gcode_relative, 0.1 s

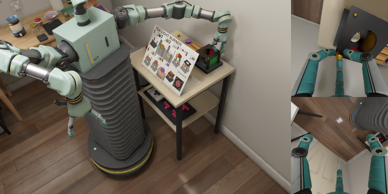R 389 -345 392, 0 0 -100, 0 100 0, 142, tips 0 -82 147, 71 41 147, -71 41 147. L 457 666 130, 0 0 -100, -82 -57 0, 25, tips 0 21 146, 17 -10 146, -18 -10 147. Base. Camera 1050 -594 1235, -49 45 -75, 75 65 -10

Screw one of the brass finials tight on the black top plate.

T2 G91 G1 X0.0 Y0.0 Z0.0 A0.0 B0.0 C0.0 S18.7
T2 M100 (thumb) 0.0 -5.3 -0.1
T2 M100 (index) -3.3 1.6 0.0
T2 M100 (middle) 4.1 2.1 0.0
